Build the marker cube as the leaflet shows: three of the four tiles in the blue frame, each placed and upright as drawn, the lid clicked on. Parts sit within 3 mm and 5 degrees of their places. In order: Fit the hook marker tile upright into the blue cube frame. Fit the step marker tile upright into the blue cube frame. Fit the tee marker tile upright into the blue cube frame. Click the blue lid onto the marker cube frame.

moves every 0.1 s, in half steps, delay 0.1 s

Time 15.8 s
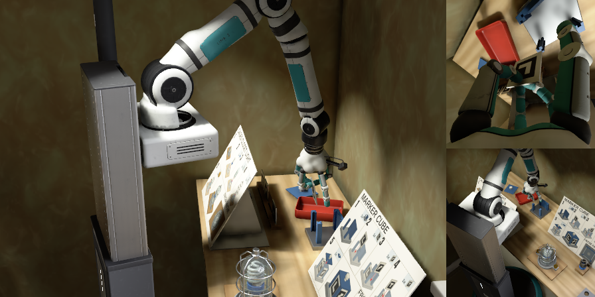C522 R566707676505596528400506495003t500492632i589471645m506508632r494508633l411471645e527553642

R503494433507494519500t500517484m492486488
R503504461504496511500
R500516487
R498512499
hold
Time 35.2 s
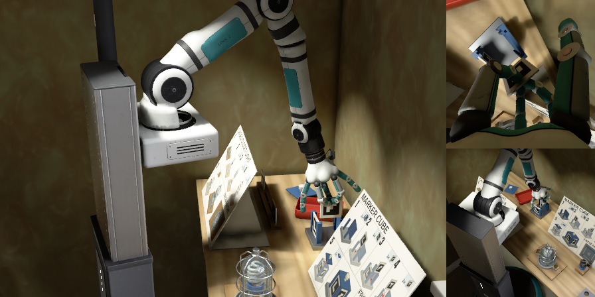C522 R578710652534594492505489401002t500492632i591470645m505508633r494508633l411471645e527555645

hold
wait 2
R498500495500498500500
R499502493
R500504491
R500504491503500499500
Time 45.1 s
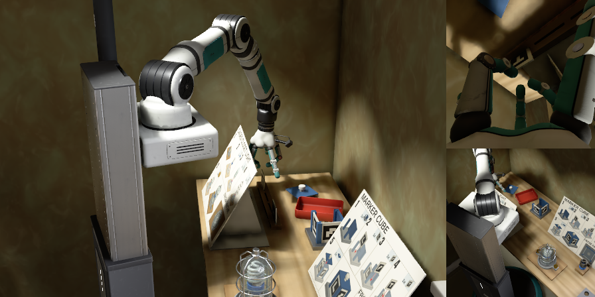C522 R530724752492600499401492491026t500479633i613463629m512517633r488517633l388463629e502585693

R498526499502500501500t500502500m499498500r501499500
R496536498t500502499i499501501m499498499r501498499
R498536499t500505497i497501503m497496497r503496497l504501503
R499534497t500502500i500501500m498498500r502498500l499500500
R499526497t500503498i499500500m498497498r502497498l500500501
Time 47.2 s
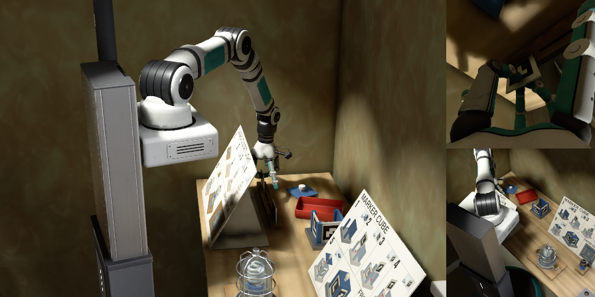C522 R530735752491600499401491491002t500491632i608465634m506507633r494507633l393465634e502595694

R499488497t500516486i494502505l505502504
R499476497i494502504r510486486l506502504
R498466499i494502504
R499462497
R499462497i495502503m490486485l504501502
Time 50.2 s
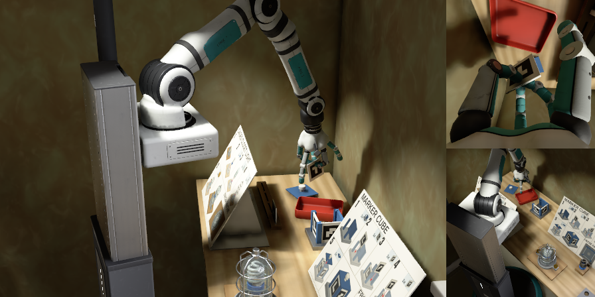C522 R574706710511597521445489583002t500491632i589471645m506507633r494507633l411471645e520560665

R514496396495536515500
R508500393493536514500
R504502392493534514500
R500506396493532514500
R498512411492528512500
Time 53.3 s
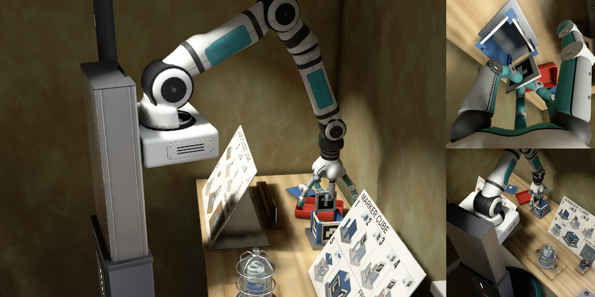C522 R577715670499600509491491599002t500491632i589471645m506507633r494507633l411471645e532563646

R499510497m492486487
R499510497
R499508497
R499508497
R499508497
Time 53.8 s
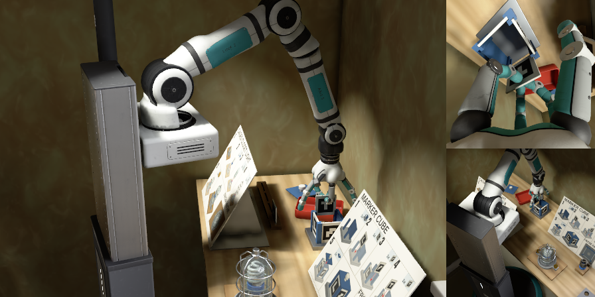C522 R577718670499600509491491599002t500491632i589471645m506507633r494507633l411471645e533565647

R499510497
R498510499
R498510499
R499508497
R499508497
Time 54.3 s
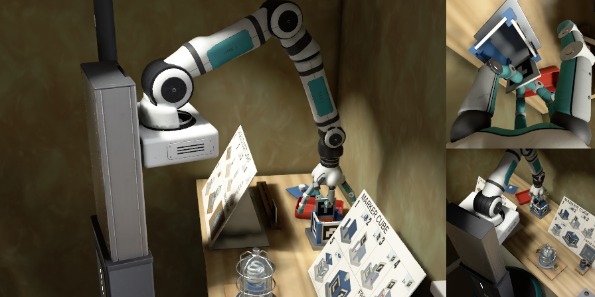C522 R577721670499600509491491599002t500491632i589471645m506507633r494507633l411471645e534568647

R499510497
R499510497
R499510497
R498508499
R498508499
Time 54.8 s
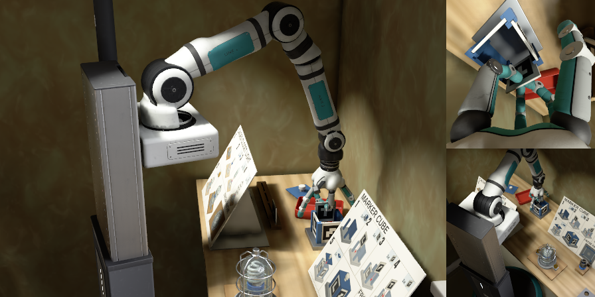C522 R577724670499600509491491599002t500491632i589471645m506507633r494507633l411471645e535570648

R499510497
R499510497
R499510497
R499508497
R499508497
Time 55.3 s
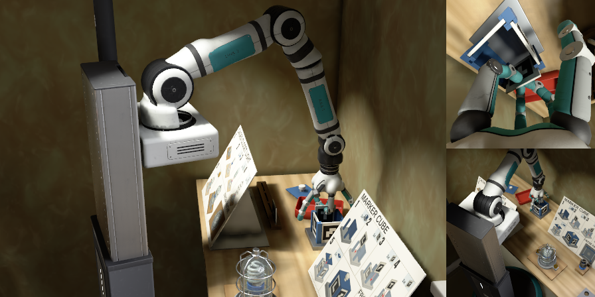C522 R577727670499600509491491599002t500491632i589471645m506507633r494507633l411471645e536573648

R498510499
R498510499
R499510497
R499508497m493486487r511485483
R499506497
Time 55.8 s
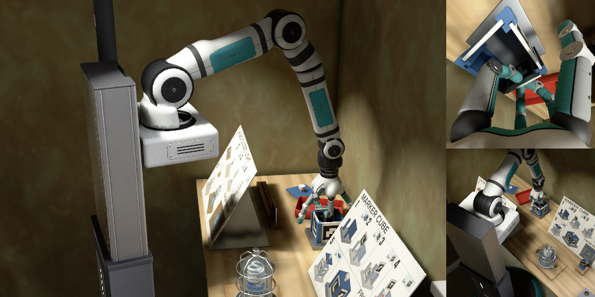C522 R577730670499600509491491599002t500491632i589471645m506507633r494507633l411471645e537576648

R498504499
R499504497
R499502497
hold
hold
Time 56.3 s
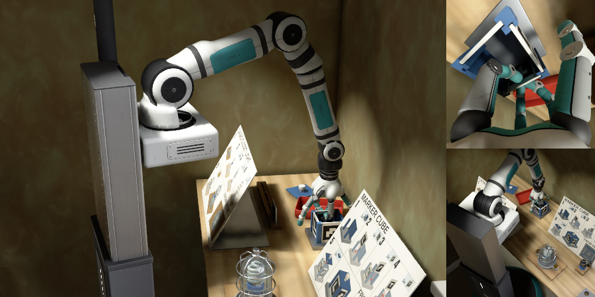C522 R577732670500600509491491599002t500491632i589471645m506507633r494507633l411471645e537577648

Rt500509492m496492493r506491491
Rt500501499m499499499r501499499
Rt500499500m500501500r500501500
Rm500501500
Rt500499500m500501500r500501500
Rt500498500m500501500r500501500
Rt500495500m502503500r498503500
Rt500494500i511496494m503504499r497504499l489496494
Ri513496492m502504499l484495491
Ri516495490r499502500l485495490
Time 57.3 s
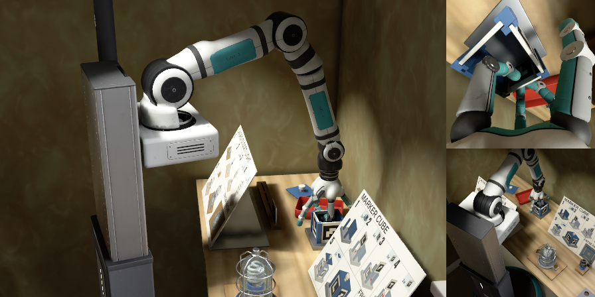C522 R577732670499600509491491599013t500485632i594469642m509511633r491511633l405469642e538577648

R498492499t500498500i514495490m501502500r499502500l488496491
R498480499t500495500i511496492m503504500r497504500l491497492
R499462502t500492500m505507500r495507500
R498442508t500490500m506509500r494509500l496499497
R497436530503498499500t500492500i501500499m505507500r495508500l498499498
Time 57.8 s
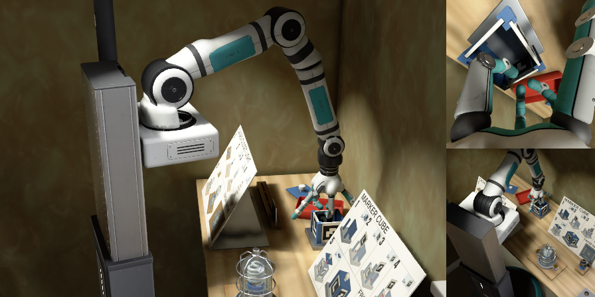C522 R577727670500600509491491599027t500478632i612463630m513517633r487517632l389464630e536574648

R493444563504498495500
R493462590505500494500
R494480601505500494500i502499498m501501500l497499497
R495494604506498492500l496499496
R497502605507498490500i502499498l496499496
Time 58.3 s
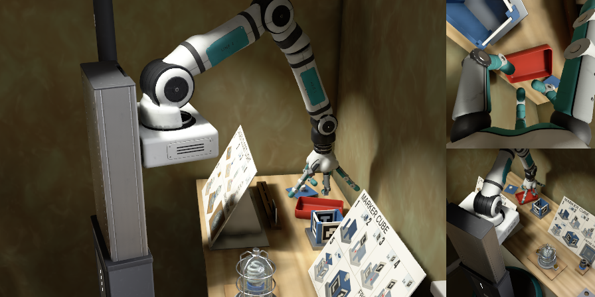C522 R576716691504599513490488599041t500471632i612464630m517523633r483524632l390464632e529566656

R497508605507498490500l496499496
R500512604507498490500
R498516603502496490500l496499496
R498520603496496494500
R488524601491496500500l497499497
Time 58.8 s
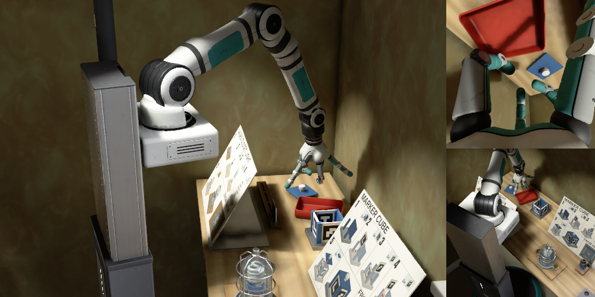C522 R576719717512598516486485598042t500471632i613463629m517523633r483524632l389464631e524574670

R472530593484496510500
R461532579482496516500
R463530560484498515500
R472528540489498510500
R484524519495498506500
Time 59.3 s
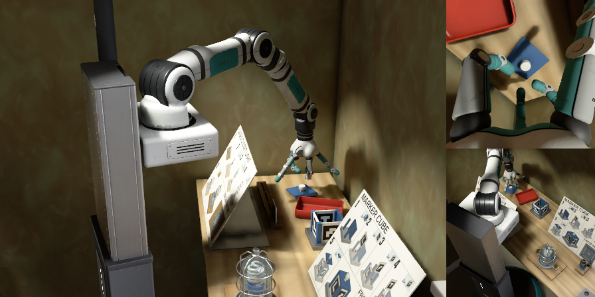C522 R568729741502600502484499599042t500471632i613463629m517523633r483524632l388464630e518594683

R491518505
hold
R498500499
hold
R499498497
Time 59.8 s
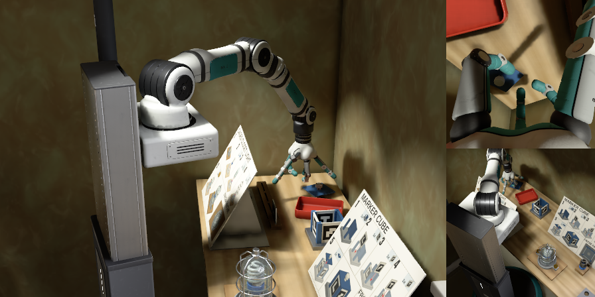C522 R567732743500600500483500599042t500471632i613463629m517523633r483524632l388464630e517601685

hold
hold
hold
R504496500500506500500
R513494501500510500500
R523494502500516500500
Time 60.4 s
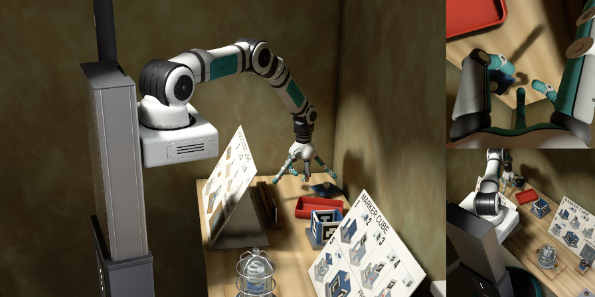C522 R567732743500600500485500599042t500471632i613463629m517523633r483524632l388464630e517602685

R531496504500524500500
R535500505500532500500
R537504506500534500500
R537504506500536500500
R534504507498536499500
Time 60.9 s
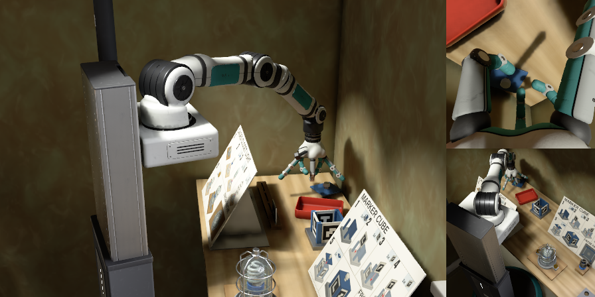C522 R576732745500600500508500600042t500471632i613463629m517523633r483524632l388464630e519612683

R526502506498530499500
R511500501500520500500
hold
R499494497
R497496496500500500500
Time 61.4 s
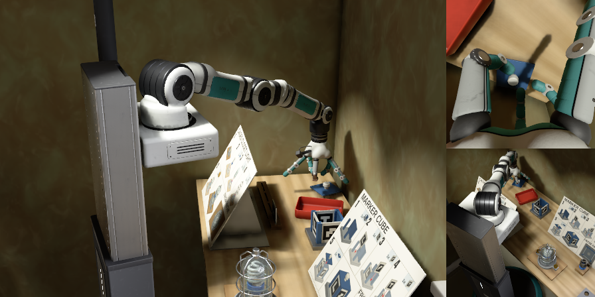C522 R582733747499600499530501595042t500471632i613463629m517523633r483524632l388464630e517630679

hold
hold
hold
hold
R498496495501504498500
R500496496504510497500
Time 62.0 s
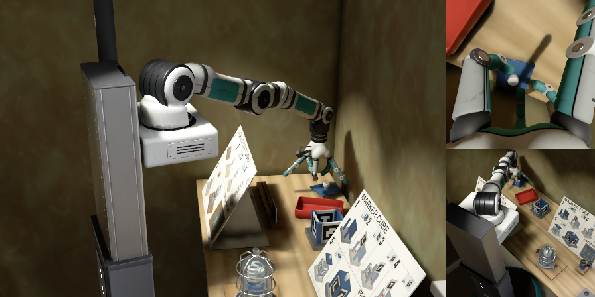C522 R582733747499600499531502595042t500471632i613463629m517523633r483524632l388464630e517632679

R500496496505514494500
R500496496505518494500
R501496498506520492500
R504498497506520492500
R504498497508520493500
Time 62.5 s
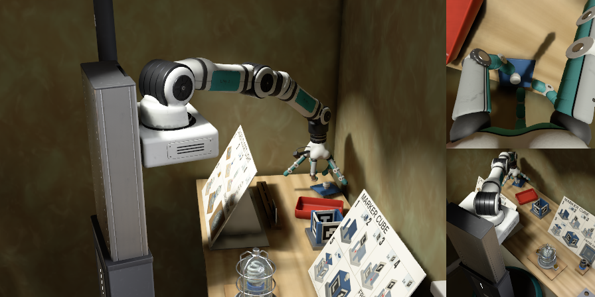C522 R582733747505600502543496590042t500471632i613463629m517523633r483524632l388464630e519619681

R502498496507520494500
R502496496507520494500
R503498499508520493500
R503498499510520493500
R504498497509518495500
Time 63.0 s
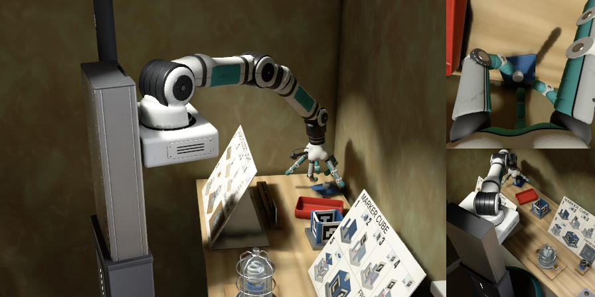C522 R584733747512599507559487580042t500471632i613463629m517523633r483524632l388464630e520611682

R508498497507518494500
R512500499508516493500
R515502501510516493500
R515500501510514493500
R516502499510514493500
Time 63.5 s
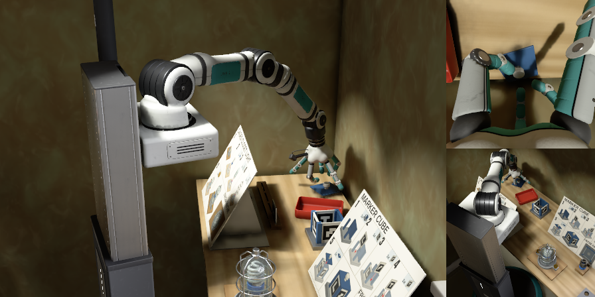C522 R587734748519597513570478568042t500471632i613463629m517523633r483524632l388464630e520609682

R517502501510514493500l499499499
R515508501510512493500r500499500l498499498
R513516500507510494500t500502500m499499500l499499499
R508524497504506497500m499499499
R504526497t500505498i498501502m497496498r502497498l502501502
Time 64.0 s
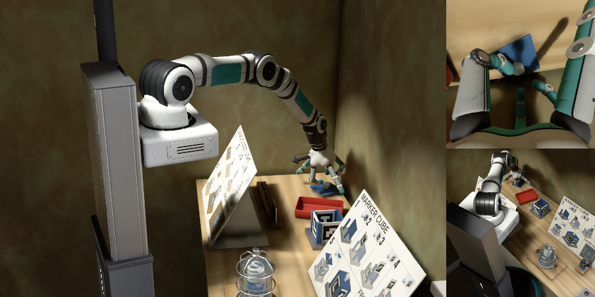C522 R591736749525595517576470558041t500471632i613463629m517523633r483523632l387463629e521612681

R499526497t500501500i500501500m499498500r501498500l500501500
R497522496t500504498i499501501m498497498r502497498l501501501
Rt500499501i501500499m500500501r500500501l499500499
Rt500501500i500499500m499499500r501499500
R500496500t500498502i501499499m501501502r500501502l499499499
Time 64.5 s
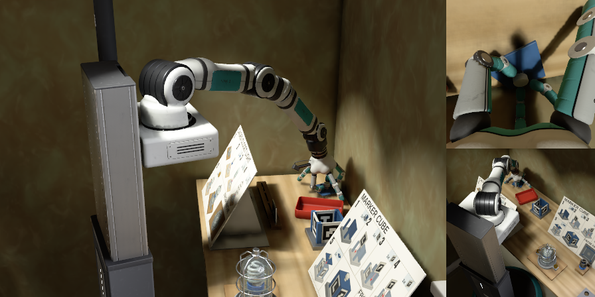C522 R592743748526595518577469556034t500476631i612464630m515520631r485521631l388464630e520619680

Rt500500501m500500501r500500501
Rt500504501m498497501r502497501
R497498496m497496500r503496500
Rt500505500m497496500r503496500
Rt500504500m497496500r503496500
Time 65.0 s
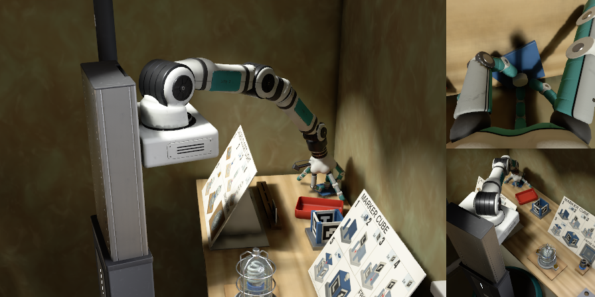C522 R592743749526595518576469556029t500478633i613463629m514518633r486519633l387463629e520620680

Rt500504500m497496500r503496500
Rt500499500m499500500r503496500
Rt500503497m498497497r502497497
Rt500510492i497501503m494492493r505493493l503501503
Rt500514490i494502506m492490491r507491491l506502506
R499494497t500512492i493503507l507502506
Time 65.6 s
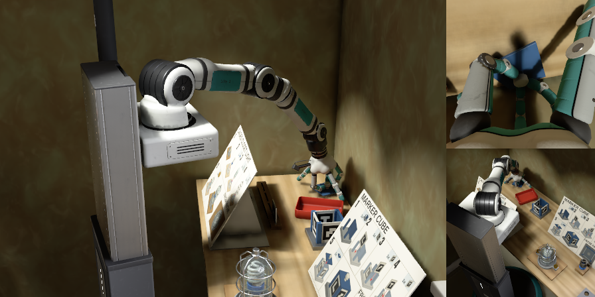C522 R592743749526595518576469556021t500481632i613463629m511515632r489515632l388463630e520619680

R499486497i493503506l507502506
R499476497i493502505m494491493r506492494l506502505
R495466497i495502504l506502505
R488460497
R486460498
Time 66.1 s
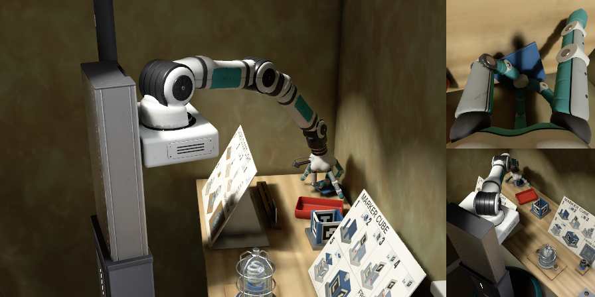C522 R592740749526595518576468556020t500482632i601467639m511515632r489514631l396466637e520614681

R488468497
R493482497t500513491i499500500m493490493r507491493
R496492498i499500500
hold
Ri496501502m493490492
